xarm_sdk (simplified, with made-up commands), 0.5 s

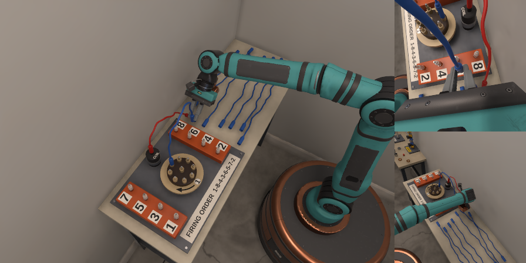R 732 -102 132, 21 51 -83, 93 -37 1, 16. Camera 625 523 1014, 8 -53 -84, -98 -17 2
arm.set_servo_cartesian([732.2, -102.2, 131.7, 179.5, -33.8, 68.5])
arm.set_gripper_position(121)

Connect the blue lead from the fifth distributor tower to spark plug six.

arm.set_servo_cartesian([735.0, -61.8, 118.6, 180.2, -40.2, 68.8])
arm.set_gripper_position(1)
